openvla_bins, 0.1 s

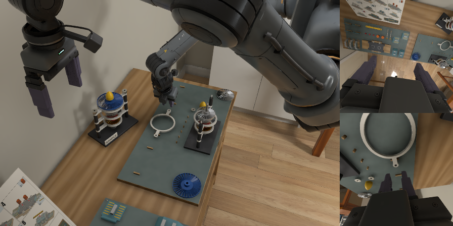R -8 -48 1443, 10 43 90, -94 -24 22, 26. L -221 -37 646, -3 73 68, 32 -64 70, 94. Base. Camera 1042, 3 -73 -68

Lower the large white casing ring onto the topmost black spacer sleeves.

128 134 134 128 128 128 72 128 128 128 128 128 128 255 128 128 128
